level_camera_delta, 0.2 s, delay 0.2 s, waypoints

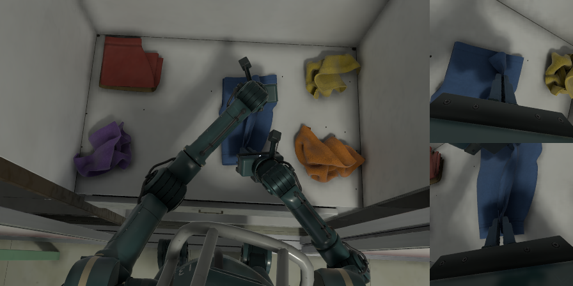R 98 1101 283, -27 81 52, 96 25 13, 8. L 139 1101 458, 19 89 42, 98 -22 1, 4. Base. Camera 1916, 1 96 27, 100 -1 0

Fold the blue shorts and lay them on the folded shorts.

R510499501500503492530 L511499502500502495534 B500500500
